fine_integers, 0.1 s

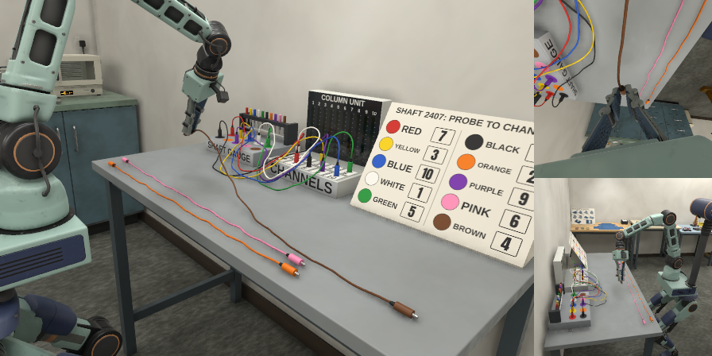R 484 151 158, 2 51 -86, -92 -32 -21, 13. Base. Camera -111 -848 402, 63 70 -33, 75 -66 3
48439,15088,15755,-22079,14882,3822,1265,0,0,0

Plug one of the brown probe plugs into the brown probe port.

51696,15264,17271,-24064,13600,1560,0,-21,3,-1
